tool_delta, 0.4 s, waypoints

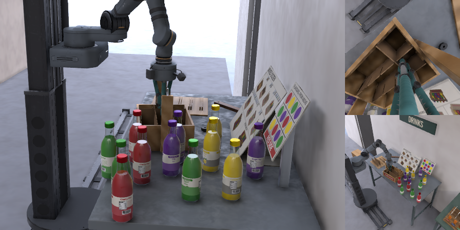R -23 581 1802, 0 100 0, -9 0 100, 7. Base. Camera 660, 1 31 95, 100 -3 0

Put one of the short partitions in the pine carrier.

R500500502500500500521
